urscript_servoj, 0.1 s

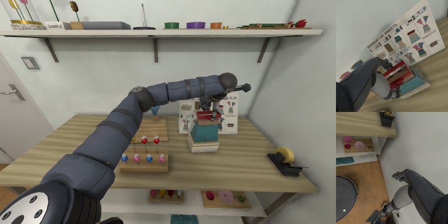R joints -49 83 63 131 86 -96 50, 331 -380 166, -41 11 -91, 88 -24 -42, 96, tips 15 -12 123, 21 106 124, 4 106 125, -13 107 122, -28 104 102. L joints 101 24 -87 77 63 -99 87, 656 149 247, -2 -3 -100, -78 -62 3, 65, tips 16 -7 124, 24 -87 125, 6 -87 125, -10 -40 65, -21 -40 59. Torso joints 633. Base. Head 34 32. Camera 124 50 567, 71 48 -52, 56 -83 0
servoj([-0.8494, 1.4573, 1.0959, 2.2940, 1.5082, -1.6708, 0.8762]) # right
rq_move(0) # right
set_thumb([0.015, -0.012, 0.123]) # right
set_index([0.021, 0.106, 0.124]) # right
set_middle([0.004, 0.106, 0.125]) # right
set_ring([-0.013, 0.107, 0.122]) # right
set_little([-0.028, 0.104, 0.102]) # right
servoj([1.7585, 0.4114, -1.5191, 1.3446, 1.0919, -1.7229, 1.5223]) # left
rq_move(83) # left
set_thumb([0.016, -0.007, 0.124]) # left
set_index([0.024, -0.087, 0.125]) # left
set_middle([0.006, -0.087, 0.125]) # left
set_ring([-0.010, -0.040, 0.065]) # left
set_little([-0.021, -0.040, 0.059]) # left
set_torso([0.633])
set_base([0.000, 0.000, 0.0000])
set_head([0.5962, 0.5507])

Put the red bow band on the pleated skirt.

servoj([1.7423, 0.4152, -1.5050, 1.3225, 1.1087, -1.7094, 1.5173]) # left
rq_move(87) # left
set_thumb([0.015, -0.008, 0.124]) # left
set_base([0.000, 0.000, -0.0001])
set_head([0.5941, 0.5511])
